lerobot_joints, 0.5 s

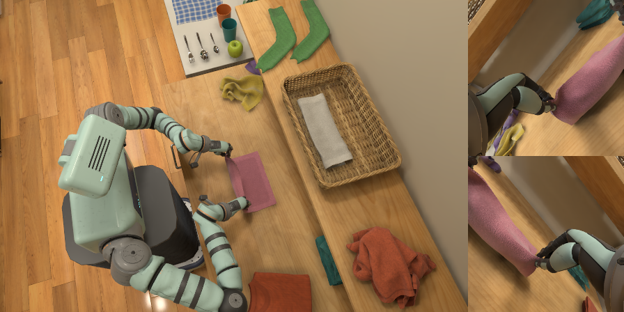R joints 71 57 -86 136 43 -98 128, 431 -111 903, 25 4 -97, 96 14 25, 0, tips 14 30 105, 19 43 106, 4 39 105. L joints 26 28 -36 135 36 -111 81, 431 101 914, 26 -4 -96, -96 14 -26, 0, tips 13 -32 106, 17 -43 106, 3 -39 106. Torso joints 247. Base. Camera 353 -402 2130, 8 37 -93, 96 -28 -4
{"right_j1.pos": 71.2, "right_j2.pos": 56.8, "right_j3.pos": -85.8, "right_j4.pos": 135.9, "right_j5.pos": 43.0, "right_j6.pos": -98.1, "right_j7.pos": 128.3, "right_grip.pos": 0, "right_thumb_x.pos": 14.5, "right_thumb_y.pos": 30.0, "right_thumb_z.pos": 105.1, "right_index_x.pos": 18.9, "right_index_y.pos": 43.3, "right_index_z.pos": 105.9, "right_middle_x.pos": 4.0, "right_middle_y.pos": 39.5, "right_middle_z.pos": 104.7, "left_j1.pos": 26.3, "left_j2.pos": 27.7, "left_j3.pos": -35.8, "left_j4.pos": 134.9, "left_j5.pos": 35.9, "left_j6.pos": -111.5, "left_j7.pos": 80.7, "left_grip.pos": 0, "left_thumb_x.pos": 13.4, "left_thumb_y.pos": -31.5, "left_thumb_z.pos": 105.5, "left_index_x.pos": 17.2, "left_index_y.pos": -43.0, "left_index_z.pos": 105.7, "left_middle_x.pos": 2.9, "left_middle_y.pos": -39.3, "left_middle_z.pos": 106.0, "t1.pos": 247.2, "forward.pos": 0.0, "left.pos": 0.0, "turn_left.pos": 0.0}

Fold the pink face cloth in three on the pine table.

{"right_j1.pos": 68.8, "right_j2.pos": 55.1, "right_j3.pos": -88.2, "right_j4.pos": 136.9, "right_j5.pos": 43.8, "right_j6.pos": -100.2, "right_j7.pos": 130.6, "right_grip.pos": 0, "right_thumb_x.pos": 15.4, "right_thumb_y.pos": 57.5, "right_thumb_z.pos": 92.5, "right_index_x.pos": 15.2, "right_index_y.pos": 24.4, "right_index_z.pos": 96.5, "right_middle_x.pos": 4.2, "right_middle_y.pos": 33.0, "right_middle_z.pos": 100.9, "left_j1.pos": 23.2, "left_j2.pos": 25.6, "left_j3.pos": -36.0, "left_j4.pos": 134.9, "left_j5.pos": 41.7, "left_j6.pos": -117.9, "left_j7.pos": 82.7, "left_grip.pos": 0, "left_thumb_x.pos": 15.5, "left_thumb_y.pos": -60.5, "left_thumb_z.pos": 92.0, "left_index_x.pos": 16.1, "left_index_y.pos": -25.1, "left_index_z.pos": 97.1, "left_middle_x.pos": 4.2, "left_middle_y.pos": -30.0, "left_middle_z.pos": 100.1, "t1.pos": 248.5, "forward.pos": 0.0, "left.pos": -0.1, "turn_left.pos": 0.0}
